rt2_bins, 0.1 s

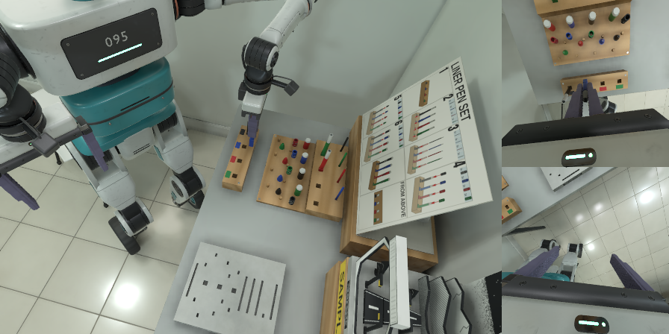R 297 -224 261, 0 0 -100, 0 -100 0, 128. L 338 238 121, 1 1 -100, 58 -82 0, 12. Base. Camera 747 -195 817, -38 41 -83, 66 75 7

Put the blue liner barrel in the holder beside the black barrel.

0 128 128 128 128 128 128 0 124 126 127 128 128 128 255 128 128 128
